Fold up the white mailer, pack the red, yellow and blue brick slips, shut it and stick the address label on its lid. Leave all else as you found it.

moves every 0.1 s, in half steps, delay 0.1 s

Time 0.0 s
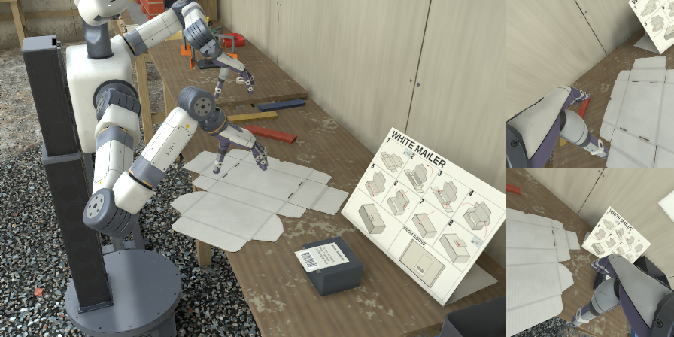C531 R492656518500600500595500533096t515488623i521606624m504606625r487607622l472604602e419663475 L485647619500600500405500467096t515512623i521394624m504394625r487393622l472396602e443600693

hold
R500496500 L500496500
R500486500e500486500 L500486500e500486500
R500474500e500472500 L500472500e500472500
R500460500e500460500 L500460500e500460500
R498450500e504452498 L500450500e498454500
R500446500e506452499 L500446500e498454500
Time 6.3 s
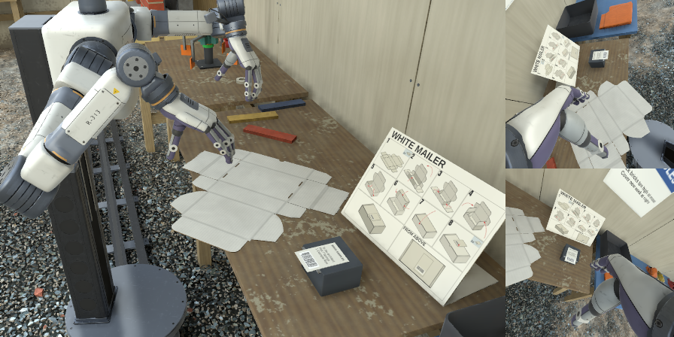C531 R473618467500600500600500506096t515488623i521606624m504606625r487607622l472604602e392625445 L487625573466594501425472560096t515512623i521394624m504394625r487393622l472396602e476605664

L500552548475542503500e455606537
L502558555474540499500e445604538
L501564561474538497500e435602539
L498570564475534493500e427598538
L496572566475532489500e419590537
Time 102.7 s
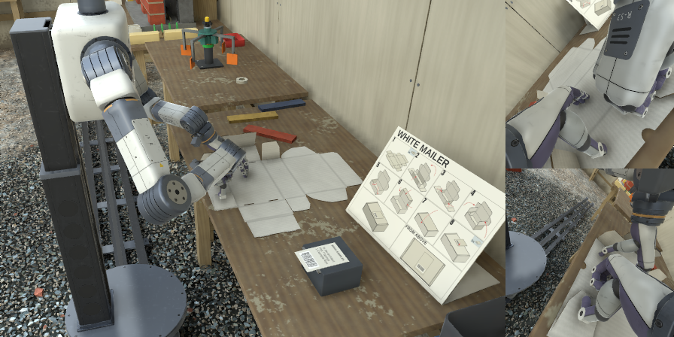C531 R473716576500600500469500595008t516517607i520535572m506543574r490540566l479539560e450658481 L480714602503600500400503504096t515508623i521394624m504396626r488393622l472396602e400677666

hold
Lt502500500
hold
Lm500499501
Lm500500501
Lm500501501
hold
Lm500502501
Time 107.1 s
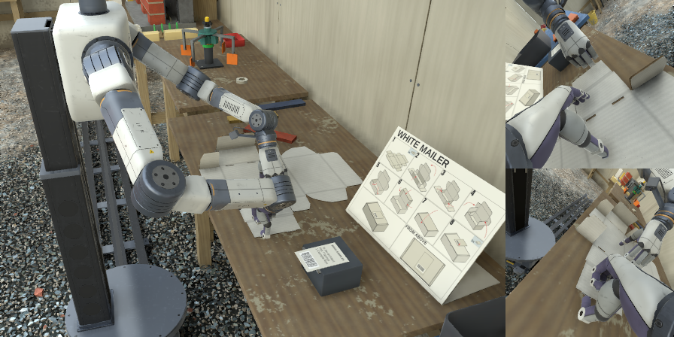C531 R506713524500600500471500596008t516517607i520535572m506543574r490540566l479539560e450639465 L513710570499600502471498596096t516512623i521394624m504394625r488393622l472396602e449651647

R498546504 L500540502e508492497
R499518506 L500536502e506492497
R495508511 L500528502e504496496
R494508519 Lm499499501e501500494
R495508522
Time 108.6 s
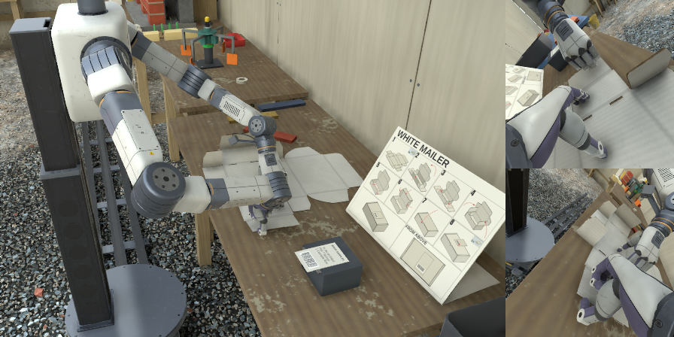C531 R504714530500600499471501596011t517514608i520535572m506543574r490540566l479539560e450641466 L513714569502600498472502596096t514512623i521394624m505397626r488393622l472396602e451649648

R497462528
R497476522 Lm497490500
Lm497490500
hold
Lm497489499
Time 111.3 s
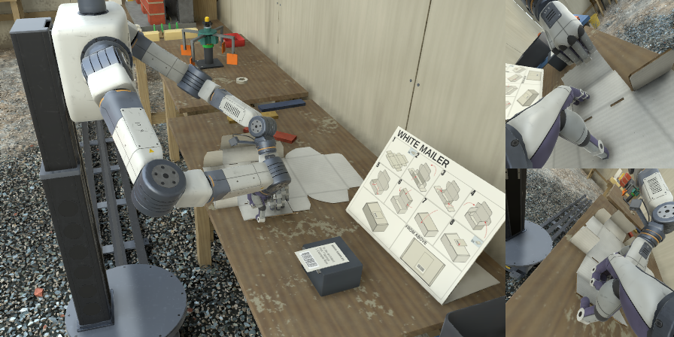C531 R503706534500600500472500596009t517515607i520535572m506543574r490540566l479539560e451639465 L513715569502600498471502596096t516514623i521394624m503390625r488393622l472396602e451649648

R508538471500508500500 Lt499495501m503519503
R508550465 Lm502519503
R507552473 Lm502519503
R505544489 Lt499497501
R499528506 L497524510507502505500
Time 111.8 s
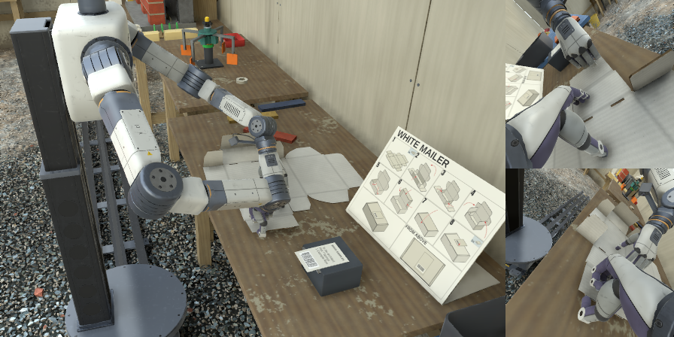C531 R504716528500600500476500597008t516517607i520535572m506543574r490540566l479539560e449641465 L514714569502600498471503596096t515510623i521394624m504396625r488393622l472396602e451649648

R496514518 L497524512505504505500e505494495
R495500526 L496520514500506502500t499499500m502512502e503494506
R494490530 L498514518492508499500m502511502e496500518
R496472530 L498508520480508498500m501508501
R497454528 L498502520468504494500m500502500
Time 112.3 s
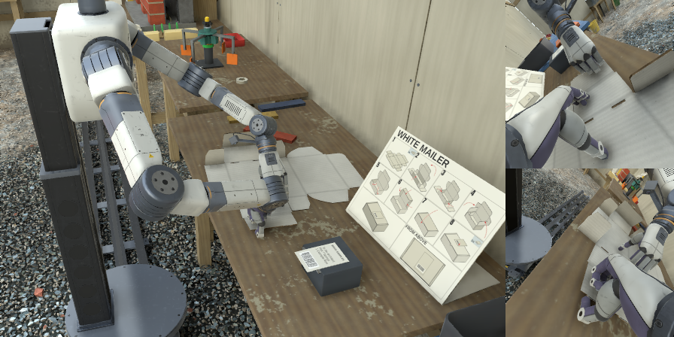C531 R503717532500600500475500597009t517516607i520535572m506543574r490540566l479539560e449643467 L514714570503600493475507597096t515514622i521394624m506406627r488393622l472396602e451648650

R497442526 L496498518465502492500t500494502m499490499
R497438522 L496500518465500492500t499493502m498488498
R497442526 L496504516469500492500m499490498
R494446530 L496508514471500492500m499495499
R494450536 L497510510477500493500
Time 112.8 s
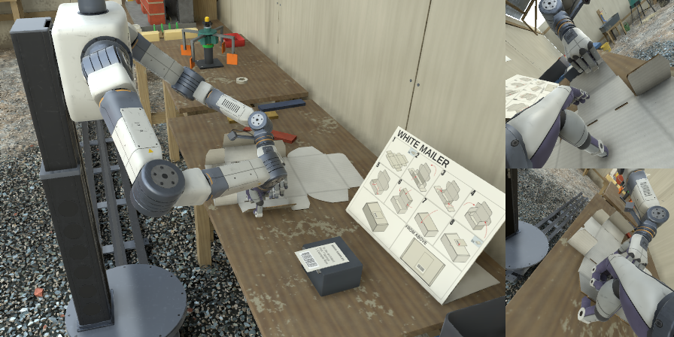C531 R502703538501600500475500597008t516517607i520535572m506543574r490540566l479539560e450639465 L513710572508595469477532592096t516511623i521394624m504395626r488393622l472396602e444655657

R493450539 L497512510478500495500
R491454543 L497514508482502496500
R490458547 L498516504486502496500t498496500
R490468551 L498520498496500500500t497497500
R489480555 L499524494508500503500
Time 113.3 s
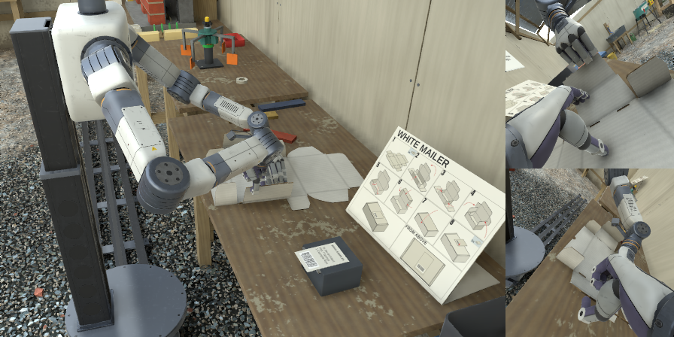C531 R499691549501600500475500597008t516517607i520535572m506543574r490540566l479539560e453638466 L513708574510591460478542588096t516510623i521394624m504394626r488393622l472396602e440658658

R490504553 L501528490514498504500t497498500
R491526545 L505528491514492504500
R494534536 L510524499504472500500e492504515
R497528526e506514515 L517516512489450495500e462524534
R500518516 L516512520479440489500t497497500e441542535
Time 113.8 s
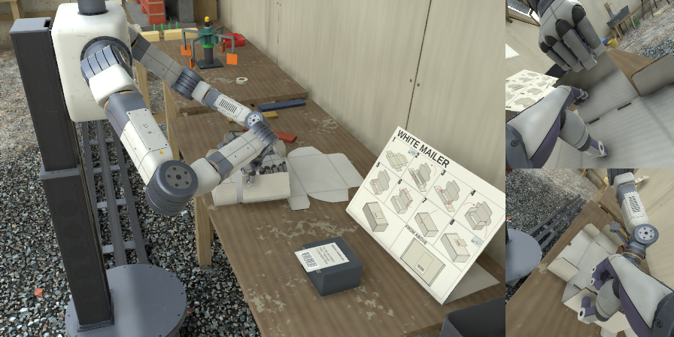C531 R496694559500600500476500597008t516517607i520535572m506543574r490540566l479539560e457643472 L515710573512595471465531589096t516511623i521394624m504394625r488393622l472396602e443655659

R501510510 L512512520479444487500t497497500e433550520
R501510508 L507512513482452486500
R501510508 L505510509482454486500
R499514512i500499498 L505510511482450484500t497498500
R498516514i499498497 L508510517486444482500
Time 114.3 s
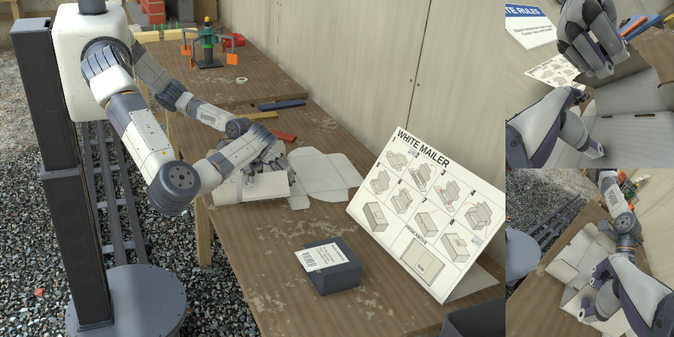C531 R496696562501600500475500597010t517515607i520536573m506543574r490540566l479539560e458645474 L519708577533589470435545561096t512510622i521394624m504394626r488393622l472396602e427667661

R498526518 L506514519490452485500t502498501
R495542522 L504516515493466491500
R495556522i501501502 L505518509497482494500t504499501
R498564518i501501502 Lt505500500
R501558510
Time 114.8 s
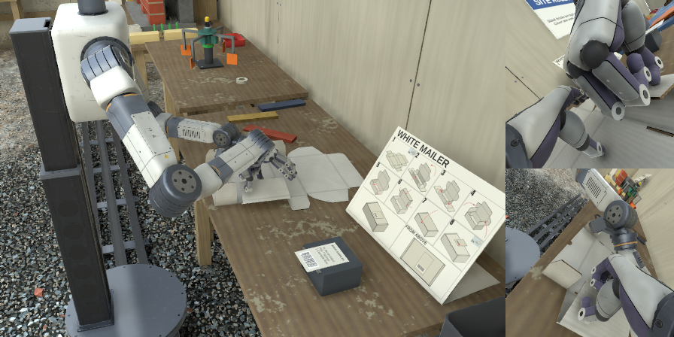C531 R494704567500600500475500597008t516517607i520534571m506544574r490540566l479539560e457649478 L520707581547585477424553538096t512508623i521394624m504394626r488393622l472396602e407680639

R502548504 L502520502t505500500
R504532500 Lt505500501
Lt506500501
hold
Lt507500500
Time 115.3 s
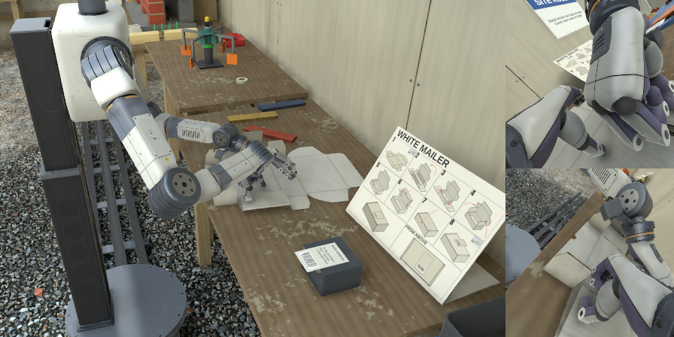C531 R494712568500600500475500597008t516517607i520535572m506544574r490540566l479539560e456653480 L520707581548585477424553538096t513508623i521394624m504394626r488393622l472396602e406680638

hold
hold
Lt507501500
hold
hold
Lt508501500
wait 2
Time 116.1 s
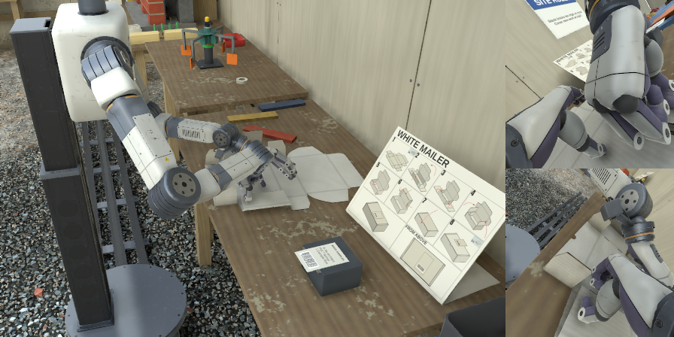C531 R494712568500600500475500597008t516517607i520535572m506544574r490540566l479539560e456653480 L520707581548585477424553538096t514508623i521394624m504394626r488393622l472396602e406680639

hold
Lt508501500
Lt509501500
hold
hold
hold
hold
hold
Lt509501500
hold
Lt510501500
Lt509501500
hold
hold
hold
Lt508500500
hold
hold
Lt507501500
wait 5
Lt506500500
hold
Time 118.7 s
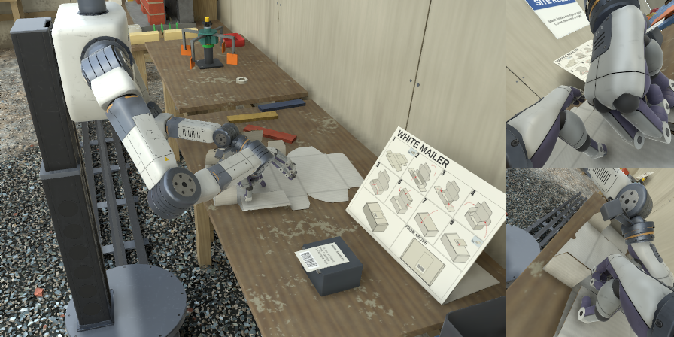C531 R494712568500600500475500597007t516517607i520535572m506544574r490540566l479539560e456653480 L520707581548585478424553538096t515508622i521394624m504394626r488393622l472396602e407680639

hold
hold
hold
hold
Lt506501501
hold
hold
Lt506500500
hold
hold
Lt505500500
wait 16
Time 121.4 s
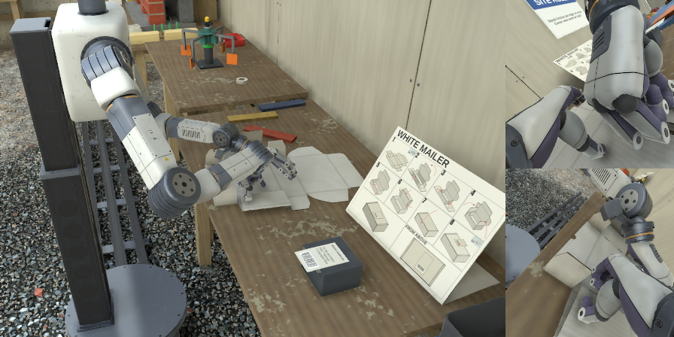C531 R494712568500600500475500597007t516517607i520535572m506544574r490540566l479539560e456653480 L520707581547585477424553538096t514508622i521394624m504394626r488393622l472396602e406680639

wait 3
R502486500 L502514498
R502468500 L502510498
R505448493 L502504498
R509440479 L502498498
R512436465 L500492498
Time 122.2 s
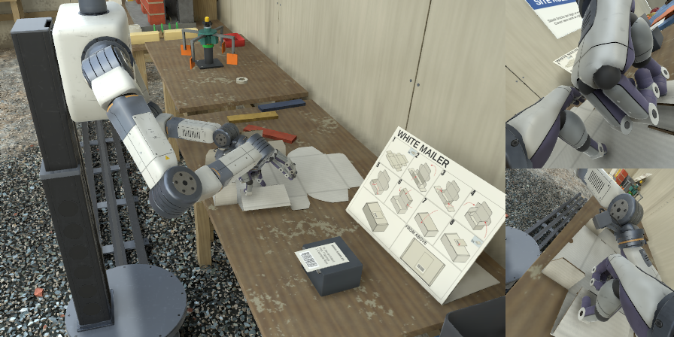C531 R495705567500600500475500597007t516517607i520535572m506544574r490540566l479539560e457651479 L520707581547585477424553538096t516508622i521394624m504394626r488393622l472396602e406680639

R511440455 L500486500
R512442453 L500482500t498503501
R516444454 L500484502t496504501
R533460456 L499488512501496506500
R555482458500502502500 L495494524502492514500e501498508
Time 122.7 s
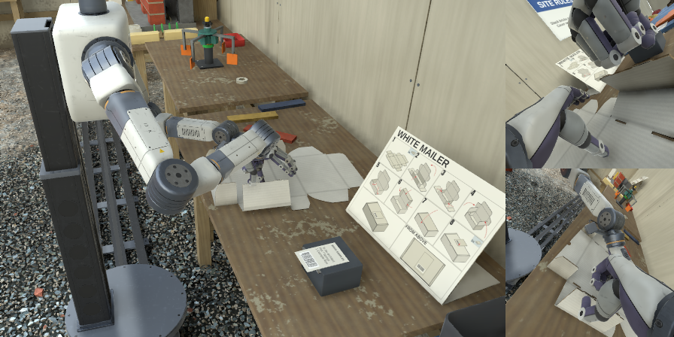C531 R498690556501600500475500597007t516517607i520535572m506544574r490540566l479539560e457641471 L520704581548584477424554537096t516512623i521394624m504394626r488393622l472396602e406680638

R592504485 L491500541505488523500e504498517
R619518516 L489508557509484529500e511496529
R634524540500502500500 L490514569510482533500e519492543
R633530546 L489514573510480535500e532486556
R609562535498502498500 L487514577511478540500e544476570
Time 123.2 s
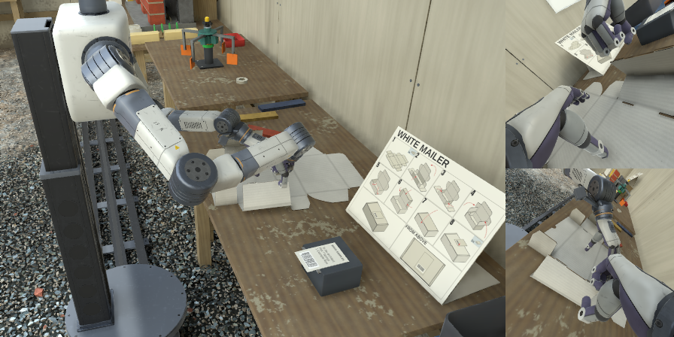C531 R523692556499600501477499597007t516517607i520535572m506544574r490540566l479539560e467643481 L517705594531594487410533530096t515512623i521394624m504394626r488393622l472396602e407679643

R576594519498502498500 L484516581513476544500e552468575
R544606505 L485516577513478540500e546470556
R522590501498502498500 L489514561510482531500e529482530
R508556499 L492508533506490519500
L496502514
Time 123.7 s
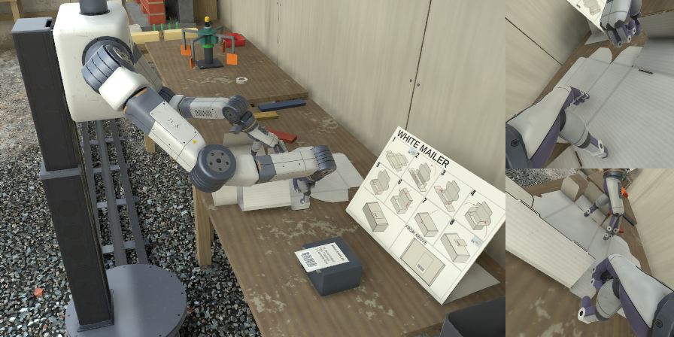C531 R538712560499600500479500598007t516517607i520535572m506544574r490540566l479539560e476648501 L513709611502600499401502514096t515512623i521394624m504394626r488393622l472396602e417673657

hold
hold
hold
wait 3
L502500498
hold
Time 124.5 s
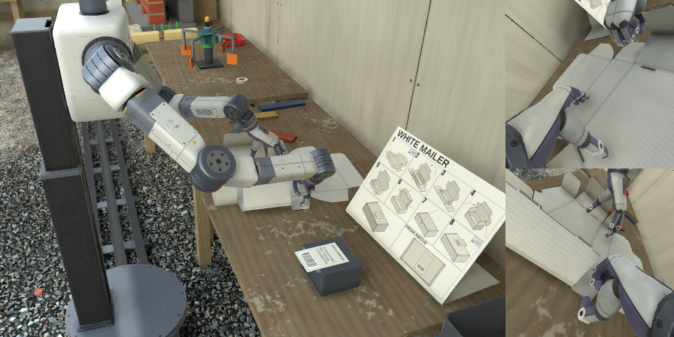C531 R538714560500600500479500598007t516517607i520535572m506544574r490540566l479539560e476649502 L513709612500600500401500514096t515512623i521394624m504394626r488393622l472396602e418673657

hold
hold
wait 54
R500526496 L500514502
R501550494500502500500 L500528502
R500546496 L500538502
